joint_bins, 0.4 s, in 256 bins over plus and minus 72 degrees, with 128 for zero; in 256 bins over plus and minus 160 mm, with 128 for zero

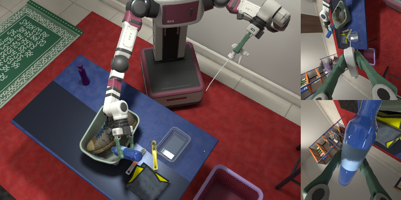R joints 47 33 33 -115 25 106, 732 -360 222, 91 2 -41, -24 84 -49, 40. L joints 53 62 104 -79 98 97, 419 191 464, 36 -61 -71, -60 43 -68, 19. Torso joints 460. Camera 1237 -305 1570, -49 6 -87, 16 99 -2

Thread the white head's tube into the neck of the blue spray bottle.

128 128 128 128 128 128 83 128 128 128 128 128 128 1 128
